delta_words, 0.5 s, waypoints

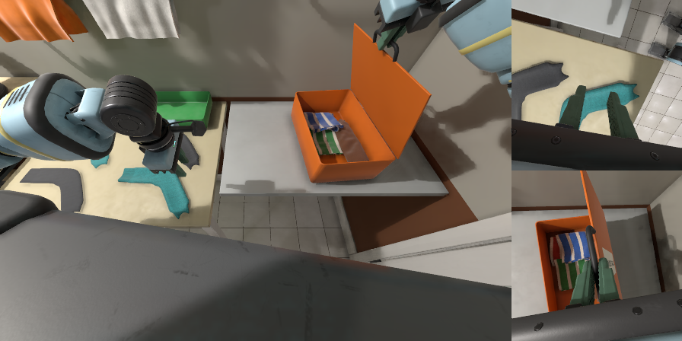R 302 170 462, 19 84 51, 96 -27 8, 8. L -198 381 258, 0 99 12, 2 12 -99, 30. Base. Head 9 57. Camera 1300, 0 84 54, 100 0 0

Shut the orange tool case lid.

R left 45 down 23 near 4 tipright 3 close 2 L right 0 B500500500 E500500
